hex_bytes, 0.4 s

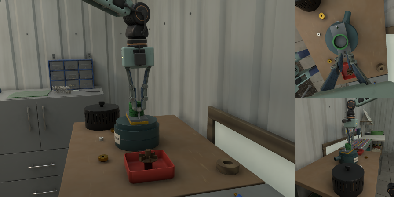R -33 170 799, 0 100 0, 98 0 21, 15. Camera 326, 0 19 98, 100 2 0

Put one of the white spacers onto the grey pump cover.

804807870800800800ECE
